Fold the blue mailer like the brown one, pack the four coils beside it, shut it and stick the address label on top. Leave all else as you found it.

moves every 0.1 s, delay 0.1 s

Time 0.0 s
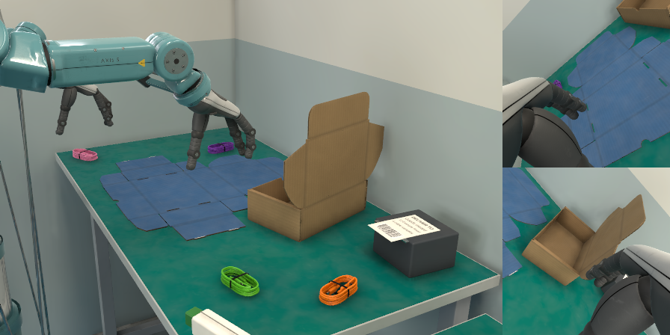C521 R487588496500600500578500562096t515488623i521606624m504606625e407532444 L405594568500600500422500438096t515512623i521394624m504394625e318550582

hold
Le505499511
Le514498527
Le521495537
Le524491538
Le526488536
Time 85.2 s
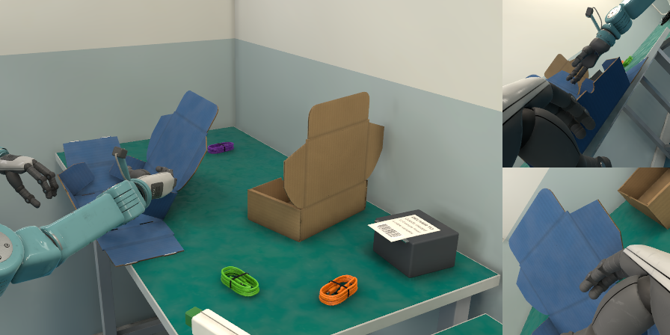C521 R443612541453505588586524545055t515512625i521582626m505583625e408603426 L377638562556581482423559525036t516479624i521428625m504428625e299556605

hold
R499499500
R499499499
hold
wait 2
R499506501 L502499501
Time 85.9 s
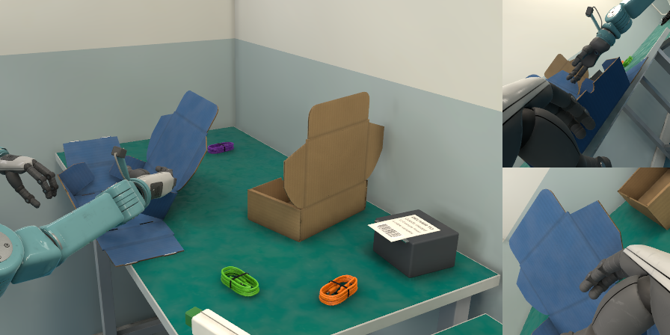C521 R443612541453505588586524544055t515512625i521582626m505583625e408603425 L377638563556581482423559525036t516479624i521428625m504428625e299556605

R500513502 L503498502500499500500
R500515501 L504498503
R499513500 L504497503
R492509498 L503497503
R485505496 L503497502
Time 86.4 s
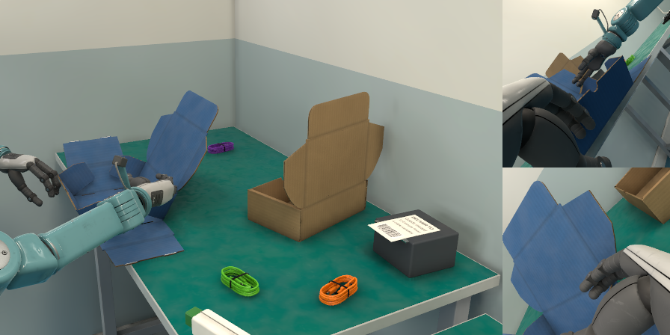C521 R442618542453505588586524545055t515512625i521582626m505583625e405607427 L378637564556581482423559524036t516479624i521428625m504428625e299555605

R481506494 L504497502
R481508494m498499501 L504497503
R482510494500499501500 L507496505
R483510495 L510494506
R489509497 L510494505
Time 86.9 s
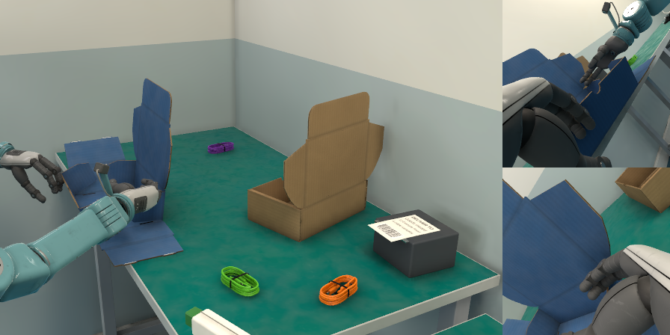C521 R433620539453505588586523545054t515512625i521582626m506580626e405608419 L381635565556581482423559524036t516479624i521428625m504428625e299554605

R496506499500500500500m497503500 L509496505m501499500
R497507499502499496500 L509497505
R497509499505499490500m496502500 L509498505
R497510499507500487500 L506499503m500498500
R498510499507500485500
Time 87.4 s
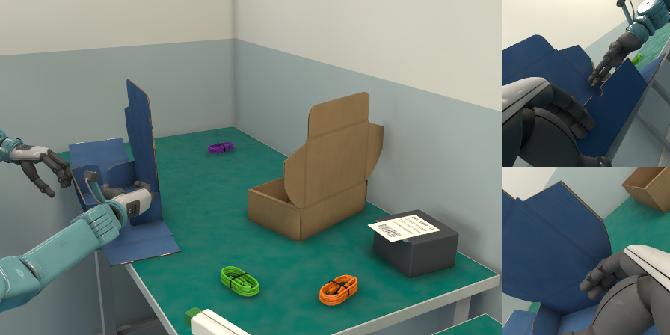C521 R431621538453505588588513546055t515512625i521582626m505582626e400614420 L385633568556581482423559524036t516479624i521428625m505429625e299554605

R498511498508500485500
R499510498508500486500 L497501500m499498501
R499508499505501492500m498500500 L480506499
Rt496499499m499500499 L463511501m499500500
Rt493497499 L457509516500500501500m500501500
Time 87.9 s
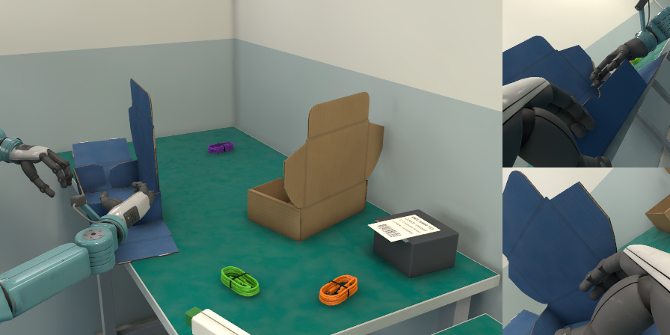C521 R430624538455505589588485546053t521514625i521582626m502583626e385625429 L380634568556581483423559524037t516479624i521428625m504426626e299551605

Rt492496499m500500499 L461504533500500502500
Rt491495500 L466501543501501503500
Rt490495500m501500500 L470501547501501503500m500501500
Rt489494499 L477501550501502504500
Rt488495499 L485501553501503505500
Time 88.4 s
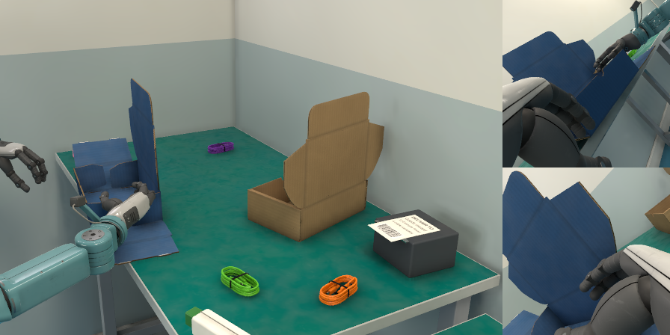C521 R430624538455505589588486546053t520514625i521582626m503582625e386625429 L361636587553583483421555526036t516479624i521428625m504427626e300541603

Rt487495499 L497500554502503505500
Rt487495499m500499501 L509499552502503504500
R499506500t487494499 L527499543502503503500
L542498532501503503500
R499507500500500499500t488495498 L551496520501503503500
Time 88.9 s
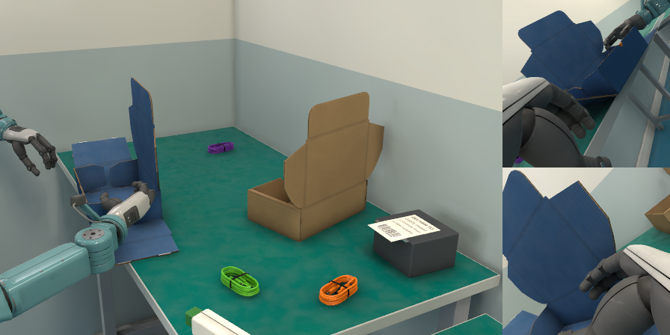C521 R430623538455505589588486546054t517513625i521582626m504582625e386625429 L363636610546587482419549532036t516479624i521428625m504428626e303545604

R498507499t488495498 L550494512501504501500
L532495506
Rt488495499 L512498502500500500500
Rm499501500
hold
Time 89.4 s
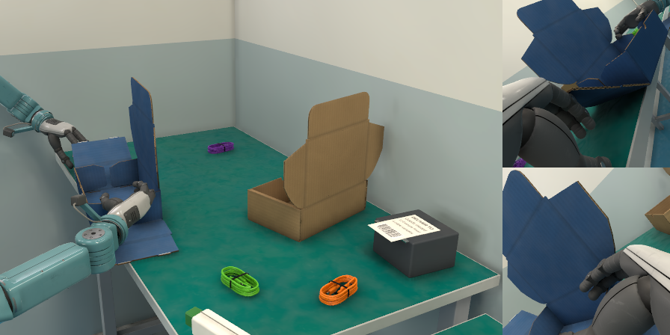C521 R430623538455505589588486546054t515512624i521582626m504581626e386625428 L381634617542588480419547536036t516479624i521428625m504428626e305553606

Rt488495498
L502500500500501500500
Rm500500499 L512497494499505498500
Rt488494498 L522495488498508497500e502517503
L524494486498508497500
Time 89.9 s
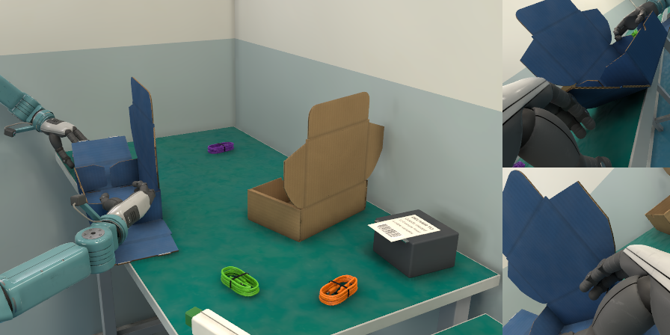C521 R430623538454505589588486546054t515512624i521582626m504582625e386625428 L385633615543587478422549540036t516479624i521428625m504428626e305557606

L520494488498508497500
L518494490498507496500
L517490491498509496500
Rt489493499m499501501 L519484486498512497500
L518484481499514499500
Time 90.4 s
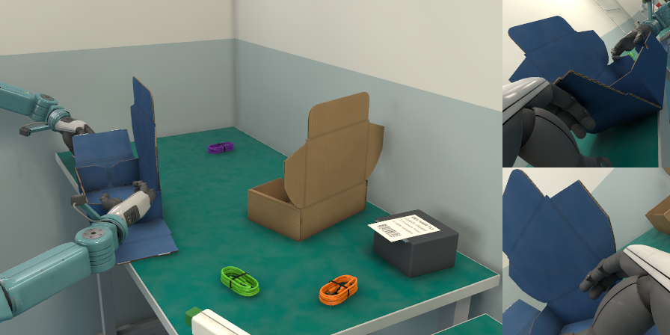C521 R430623538455505589588486546054t515513624i521582626m505582625e386625428 L394629609545584469431554548036t516479624i521428625m504428626e302576605

L517486479500514499500
Rm499500500 L517489479500514499500
L518492479500514500500
L519494478500514501500
Rm499499500 L520496478501514501500
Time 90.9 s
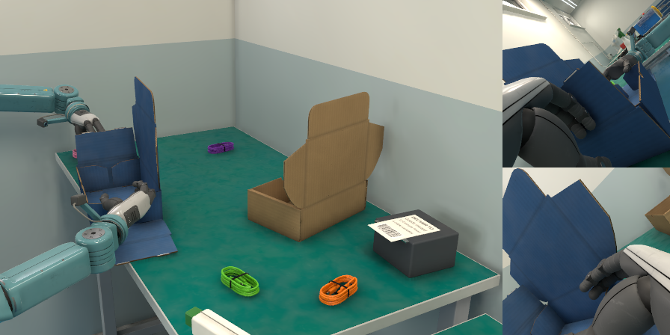C521 R431623538455505589588486546056t514511625i521582626m504582625e386625428 L403622597536583458446556563036t516479624i521428625m504428626e313587604

Rt490495498 L516500482501514500500i500498501
L511506486500514500500i500493502m500498500
L508511489500512500500i501489503m500496501
L507512492500509500500i501489503
L504509495500505501500i501491502m500499500
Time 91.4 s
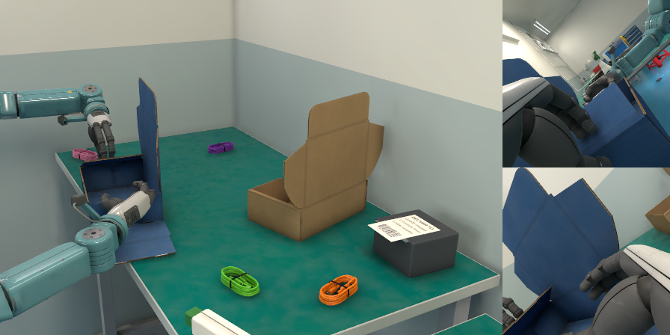C521 R431623538455505589588486546055t515512624i521582626m504582625e386625428 L409622589524584451463555575034t516479624i521431625m504428625e330592600

Li500499500
Rt490493499 L500503500501500500500i500503499
Li500504499
L500504501
L506506501504502502500m500499501
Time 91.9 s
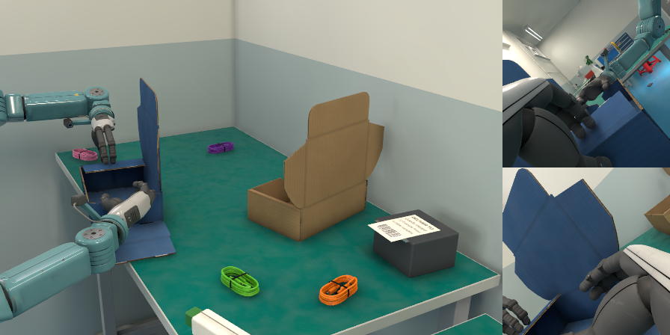C521 R431623537455505589588486546055t515512624i521582626m504582625e386625428 L410624588522584450467555577037t516479624i521426626m504428625e334593599

L512508500509505504500
L511509500512504505500
Rt490494498m501500500 L504510501514502506500
L500511501516500506500
R497507501 L501513498517500506500
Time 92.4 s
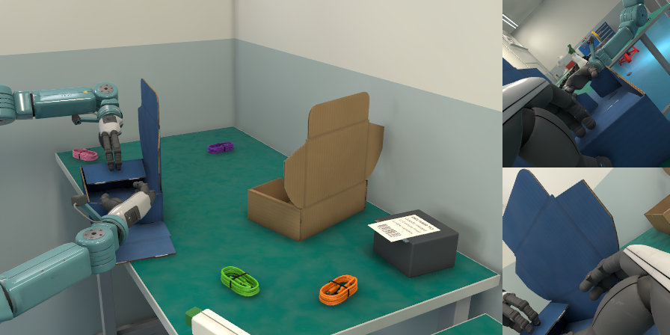C521 R431623537454505589588486546054t515512624i521582626m504582625e386625428 L413628588512593466468537587037t516479624i522427626m504426626e340590598

L501517497517500506500i499501500m501502501
L501519497517499506500m501502500
L501519498518499507500
Rt490493499 L501518497517500507500i500502500m500502500
L501512498511500504500i500502499m500502500
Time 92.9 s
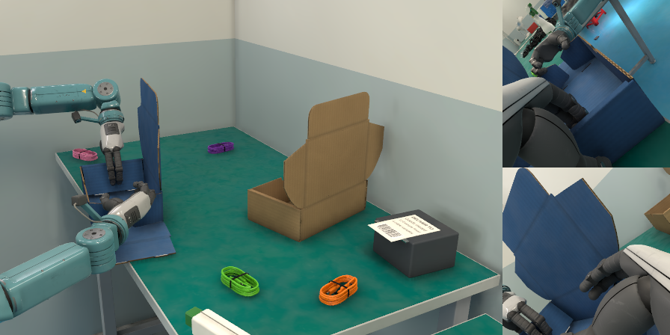C521 R431623538454505589588486546055t515512624i521582626m504582625e386625429 L413636588501600497465503594037t516479624i521427626m505427626e340588599

hold
hold
Rm499500500 Lm499501499
Rt489495499 L501501500501500501500t500498500i500499500m499502499
L500501501506500502500t500495500m500501500
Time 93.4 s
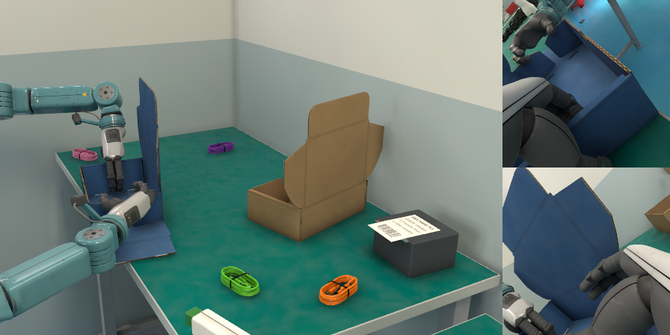C521 R431623538454505589588486546056t515511624i521582626m504582625e386625429 L413638588499600503465497593036t516479624i521428625m504428625e340588599

Rt489495498 L500501501511500504500i500499501
L500501502511500504500t499495500i500499501
Rt489495498 L500502502507500503500t499496500i500499500m500501500
Rt489495498 L499502503t500496500
L499502504501500501500t500496500
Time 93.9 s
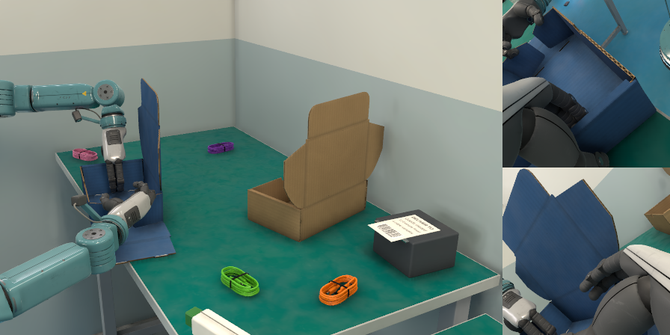C521 R431623537454505589588486546055t515512624i521582626m504582625e386625429 L413638588494598517465482592031t515473624i521426626m504427626e341587599

L499502504499500500500t500496500m500502499
L499502503497500499500m500502499
L499501504493500497500t500497499i500503500m500503499
Rm501500500 L499501504489500496500t502484494i500512498m500508498
Rt489494499 L499500505486499495500t503473488i500521495m500513496
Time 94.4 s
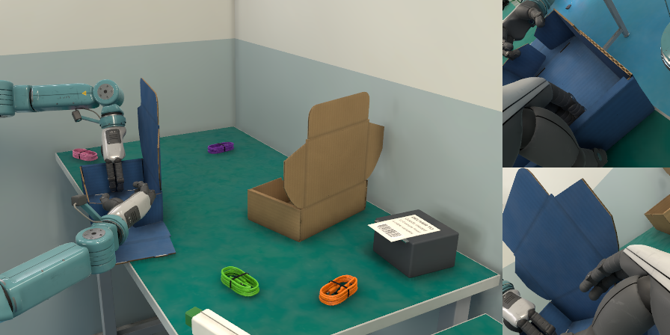C521 R431623538454505589588486546055t515512624i521582626m504582625e386625429 L413638589497599510465489593028t515468624i521425625m504425625e340587599

L499500505484499495500t504470485i499523493m500515495
L500499504485500495500t503472487
L500499501486501495500i499519494m500511497
Rm499501500 L501499498488501495500m500507499
L501500499492500497500t504480491i500513496m500506499
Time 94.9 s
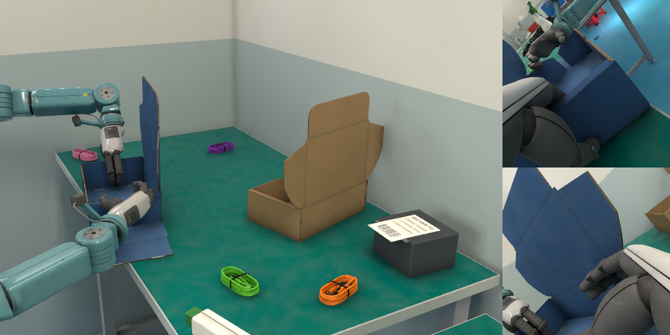C521 R430624538454505589588486546057t514510624i521582626m505582625e386625429 L412637591505599485465516592004t515456620i520438623m504436623e339590598

Rt490497499 L501500498498500499500t504479491i500514495m500507498
Rt491498499 L501500496505500502500i500515494m500508497
Rm499500500 L502501495510500504500t504478490m500509497
Rt494499499 L503501495513500505500t504478489
Rt499505500i500497500m500498500 L502502495514501505500
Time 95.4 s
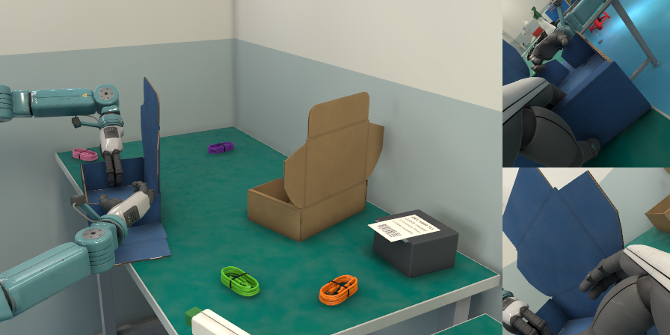C521 R430624538454505589588486546057t514510625i521582626m504582625e386625429 L412638591505599488465513593004t515456621i521438623m504437624e339589599

Rt500509499i500495499m500497499 L501502496512501505500
Rt499507499 L501503497507500503500
Rt498503500i500499500
Rt497499500i500502500m499500500 L501502498
Rt497498500
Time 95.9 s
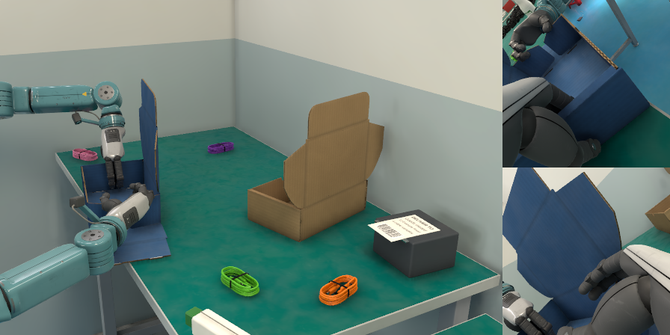C521 R430624538455505589588485546047t519517624i521578625m505580625e385625429 L412639590498600505465495593004t515457622i521439623m504438624e339588599

Rt497498500i500502500
hold
Rt496498500i500502500 Lt503480491i500511496m501506498
Rm500501500 Lt501492497i500504499m500502499
Rt496498500 Lt500501500i500499500m500499500
Lt500501500
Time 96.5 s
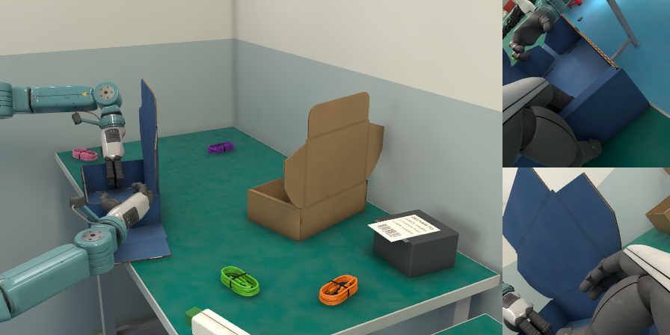C521 R430624538455505589588485546051t519515624i521581625m505581625e385625429 L413639590498600505465495593006t515458622i521438623m504437624e339588599

Lt500501500i500498500m500498500
Lt500501499i500498500m500497500
Li500498500
Li500499500m500499500
Li500502500m500502500
Li500503500m500503500
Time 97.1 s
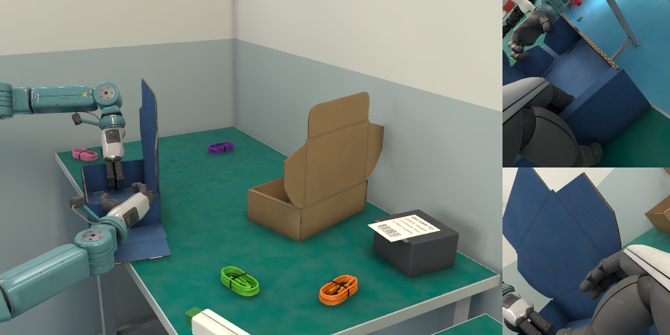C521 R430624538455505589588485546052t519514625i521581625m505582625e385625429 L413639590498600505465495593012t515461622i521435623m504434624e339588599

Li500504500
Li500504500
hold
L501495500498500499500i500503499
L501489499495500498500
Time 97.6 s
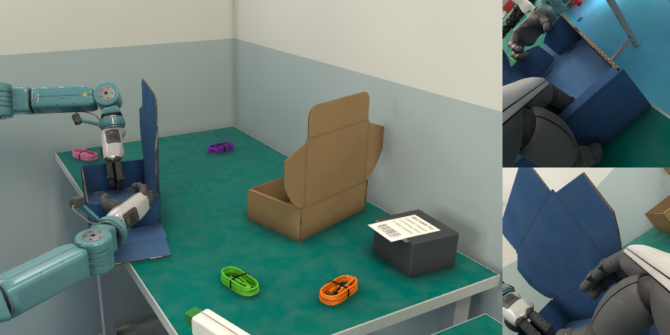C521 R430624538455505589588485546052t519514625i521581625m505582625e385625429 L413639590498600504465495593009t515462622i521439624m504437624e339588599

L501477499t501498500i499503499
L501465500
L500460501497500499500
L499464502495500498500i500504498
L499478502496500499500
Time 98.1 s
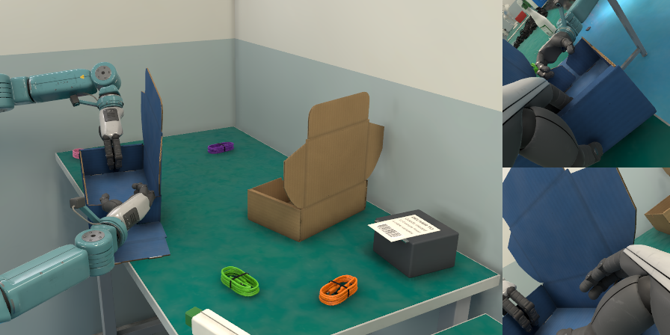C521 R430624537455505589588485545052t518514625i521581625m505582625e385625429 L413624589501600498465502594008t515461622i520439624m504437624e339584600

L500492501498500500500
Rt497498500 L500499501i500505498
Lt500498499
L500501500
L500508500501500500500
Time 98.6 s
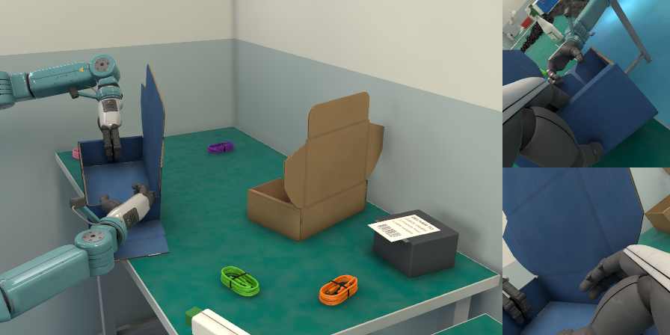C521 R430625538455505589588485545053t518514625i521581625m505582625e385625429 L413620589502600495465505593008t515461622i521439623m504437624e339582601

L500516500502500501500i500505498
L501523499503500501500i500505498
L502527497503500501500t500496499i500504499
L501527497503501501500
L501525497502501501500t500494498i500502500
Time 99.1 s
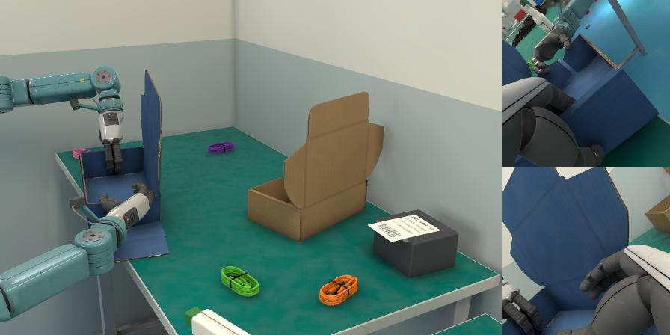C521 R430624538455505589588485545053t518514625i521581625m505582625e385625429 L413630590500600500464500593010t515464623i521443622m504437624e339585600

L501520498502500501500t500492498i500501500
L501516498502500501500t500491497
L501512497502500501500t501490497i501500500
L502509497502500501500t501489496i500499500
L502505497t501489496
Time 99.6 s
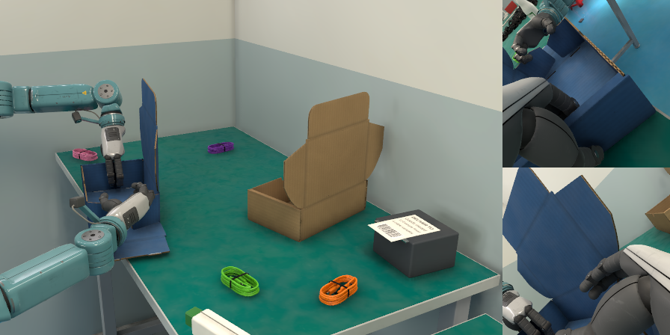C521 R430624538455505589588485546053t519513625i521581625m505582625e385625429 L413638590498600505464495593010t514464623i521443622m504437624e340588599

Lt501489496i500499500
Lt501489496
L501503497t502488496
Lt502489496i500499500m500499500
Lt501500500i500492502m500494501
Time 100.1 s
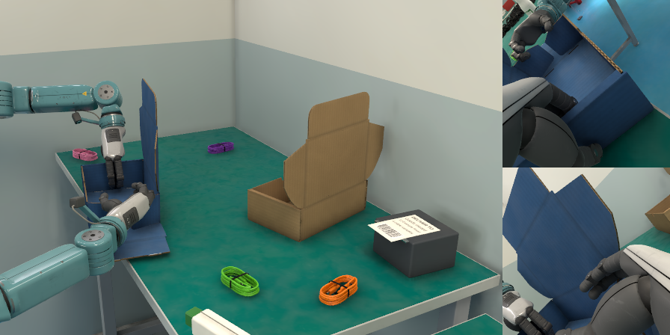C521 R430624538455505589588485546053t519513625i521581625m505582625e385625429 L413638590498600505464494593009t514462622i521440623m504437624e340588599

Lt501505501i500489503
Lt502509501i500490502m500495501
Lt502510502i500495501m500497501
Lt501509501i500499500
Lt499507501
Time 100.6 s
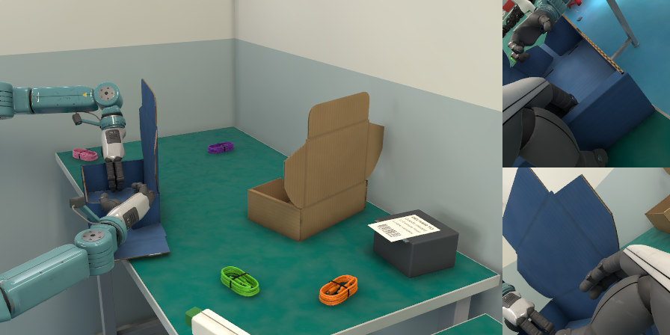C521 R430624538455505589588485546053t519513625i521581625m505582625e385625429 L413639589498600505465495593027t516472623i521429625m504430625e340588599

hold
hold
L500495501497502499500
L500488502495504498500
L501475502
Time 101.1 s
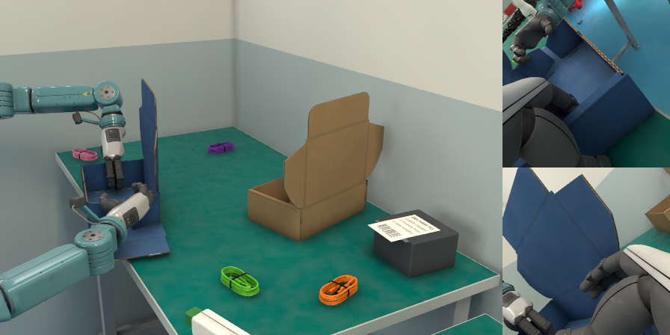C521 R430624538455505589588485546053t519513625i521581625m505582625e385625429 L413636589500600501467499595032t515477624i521430625m504430625e340587599

L501465501498501500500
L500461501497500499500
L499466502495500498500
L499480502496500499500
L500493501
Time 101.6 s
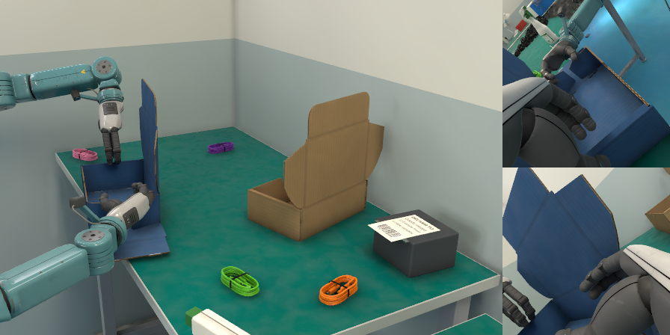C521 R430624538455505589588485546053t519513625i521581625m505582625e385625429 L413620590502600496468505595032t515477624i521430625m504430625e340583600

hold
hold
L500497504494500498500t500498500i500502500m500503500
L498494507488500496500t500495500i500504500m500505500
L498496506491500497500i500504500m500505500
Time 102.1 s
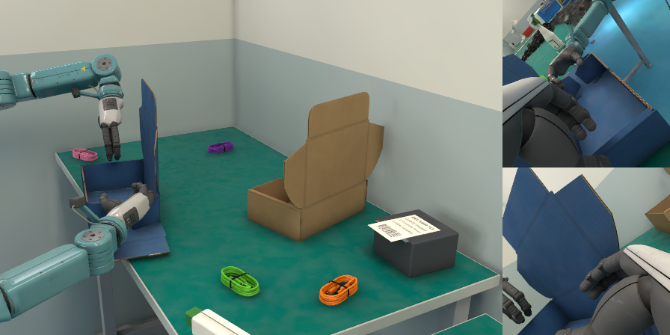C521 R430624538455505589588485546053t519513625i521581625m505582625e385625429 L413618590504599489468511594030t515476624i521431625m504431625e340582600

Li500504500m500505500
L501500500499500500500t500497500i500504500m500505500
Lt500497500i500504500m500505500
L500501501i500504500m500505500
L500502500t500497500i500504500m500505500
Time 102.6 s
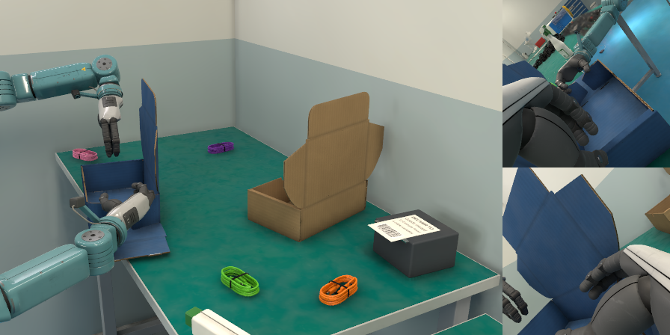C521 R430624538455505589588485546053t519513625i521581625m505582625e385625429 L412618591506598483469518593017t516470624i521437625m504440625e340583600

L500503500t500497500i500505500m500505500
L500504500t500497500i500505500m500506500
L500507501t499497500i500505500m500506500
L501509501t499496500i500505500m500505500
L501510500i500505500
